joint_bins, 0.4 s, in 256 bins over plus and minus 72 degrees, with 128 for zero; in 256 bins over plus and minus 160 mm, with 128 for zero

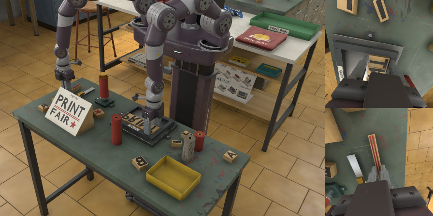R joints 42 65 27 74 1 14 -44, 356 -458 30, 0 1 -100, 1 -100 -1, 13. L joints -19 49 44 90 -4 -3 113, 343 92 48, 0 0 -100, 100 0 0, 63. Torso joints 842. Base. Camera 1273 764 937, -69 -46 -56, -59 81 5

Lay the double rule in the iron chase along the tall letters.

128 122 129 133 128 129 128 0 128 122 129 133 128 127 126 170 128 128 128 128
